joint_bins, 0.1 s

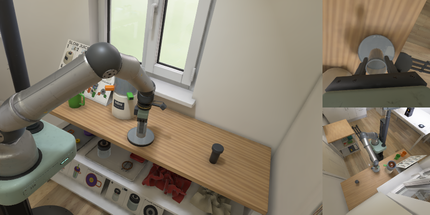R joints -29 47 45 102 -43 50 -107, 289 464 67, 0 0 -100, 37 -93 0, 49. Torso joints 473. Camera 656 -303 749, -29 79 -54, 89 43 14

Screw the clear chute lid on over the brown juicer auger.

129 126 130 128 130 130 127 92 128
